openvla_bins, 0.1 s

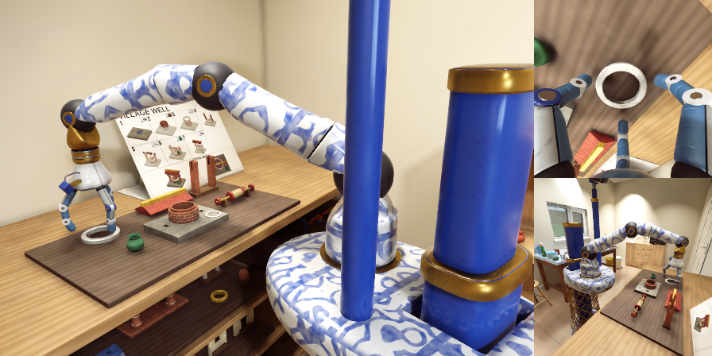R -405 103 964, 4 95 30, -79 -15 59, 97, tips 0 -56 147, 49 28 146, -49 28 146. Base. Camera 1287, -3 -95 -30

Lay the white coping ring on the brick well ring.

128 133 129 128 128 128 176 128 128 128 128 128 128 128 128 128 128 128 128
